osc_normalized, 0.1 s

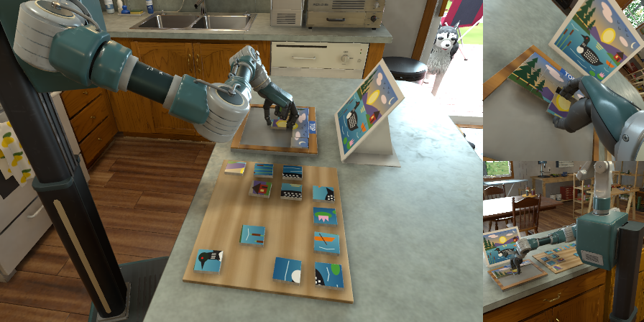R 577 48 961, 0 -1 -100, 94 -35 0, 46, tips 15 16 124, 24 77 126, 7 77 125, -10 42 57, -22 41 52. Base. Camera 286 -835 1472, 15 80 -58, 98 -20 -2

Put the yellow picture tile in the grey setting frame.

[0.000, 0.000, 0.000, 0.000, 0.000, 0.000, 0.36, 0.004, 0.003, 0.006, 0.000, 0.000, 0.000, -0.006, 0.006, 0.005, 0.000, 0.000, 0.000, 0.000, 0.000, 0.000, 0.000, 0.000, 0.000]
